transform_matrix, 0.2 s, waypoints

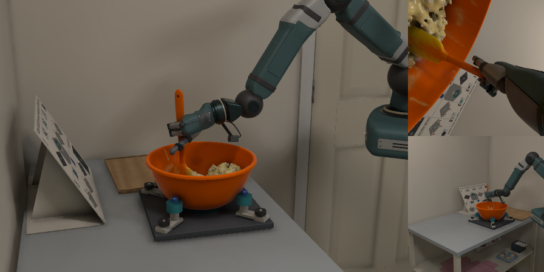R 639 395 218, 96 -2 -27, 3 100 4, 0, tips 64 96 80, 23 47 56, 5 45 53. Base. Camera 29 1611 606, 36 -89 -28, -93 -38 0
matrix: -0.271 0.029 0.962 0.639 0.046 0.999 -0.017 0.395 -0.962 0.040 -0.272 0.218; gripper: 0.000; thumb: 0.064 0.096 0.080; index: 0.023 0.047 0.056; middle: 0.005 0.045 0.053
base: 0.000 0.000 0.000

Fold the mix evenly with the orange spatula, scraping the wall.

matrix: -0.267 0.031 0.963 0.639 0.049 0.999 -0.018 0.395 -0.962 0.042 -0.268 0.218; index: 0.023 0.048 0.067; middle: 0.005 0.048 0.068
base: 0.000 0.000 0.001
